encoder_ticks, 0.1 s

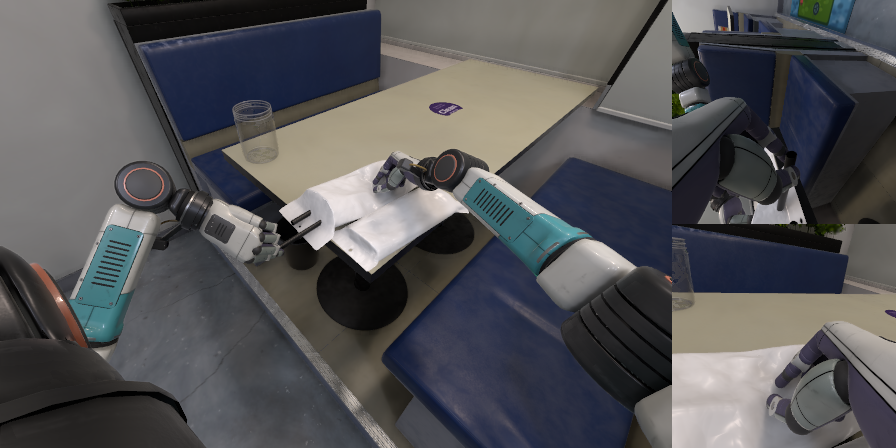R joints 72 -9 -77 43 89 -29 8, 620 287 253, -16 56 -81, 81 55 22, 0, tips 15 36 122, 16 59 122, 6 36 87, -9 31 78, -18 32 70. L joints -15 26 45 125 92 -98 -114, 329 345 254, 70 -13 -71, 18 98 0, 0, tips 15 -41 122, 16 -61 122, 7 -33 73, -8 -29 66, -17 -31 59. Torso joints 378. Camera 118 48 656, 58 42 -70, 59 -81 0
2868,1945,1170,2536,3065,1714,2142,0,15,36,122,16,59,122,6,36,87,-9,31,78,-18,32,70,1881,2342,2555,3472,3094,938,747,0,15,-41,122,16,-61,122,7,-33,73,-8,-29,66,-17,-31,59,378

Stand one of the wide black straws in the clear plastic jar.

2865,1945,1169,2534,3064,1714,2139,5,10,27,124,16,59,123,6,37,87,-9,31,78,-17,32,71,1802,2341,2605,3497,3140,952,722,0,16,-49,119,17,-56,121,7,-33,73,-8,-29,65,-16,-31,60,378
